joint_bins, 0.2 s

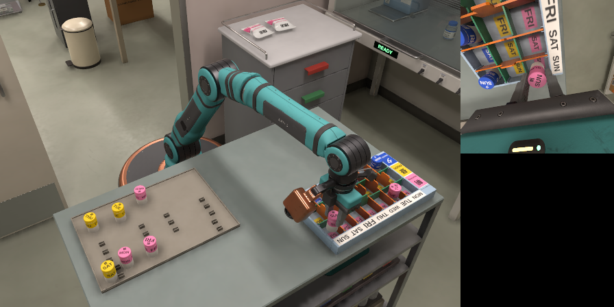R joints 3 29 60 0 91 93, 938 -43 966, 0 0 -100, 99 -11 0, 33. Base. Camera 1380 -734 1869, -60 46 -65, 62 79 -2

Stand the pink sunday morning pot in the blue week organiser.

128 127 135 128 121 128 63 128 128 128
